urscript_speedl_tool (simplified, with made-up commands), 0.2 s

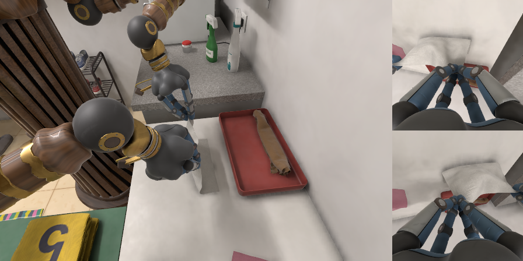R -33 432 275, 40 86 30, 53 -49 69, 1, tips 0 -9 181, 10 -1 184, -2 12 184, -9 1 183. L -50 433 480, 37 91 -20, -69 42 60, 1, tips 0 11 180, 11 2 182, 0 -10 183, -10 -1 184. Base. Camera 1419, -4 74 68, 100 5 0

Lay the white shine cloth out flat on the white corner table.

right: speedl(in_tool([0.069, -0.089, 0.030, -0.05, -0.07, -0.02]), a=5)
right: rq_move(255)
right: set_thumb([0.000, 0.000, 0.000])
right: set_index([0.000, 0.000, 0.000])
right: set_middle([0.000, 0.000, 0.000])
right: set_ring([0.000, 0.000, 0.000])
left: speedl(in_tool([0.070, 0.087, 0.036, 0.08, -0.11, 0.02]), a=5)
left: rq_move(255)
left: set_thumb([0.000, 0.000, 0.000])
left: set_index([0.000, 0.000, 0.000])
left: set_middle([0.000, 0.000, 0.000])
left: set_ring([0.000, 0.000, 0.000])
set_base([0.000, 0.000, 0.00])
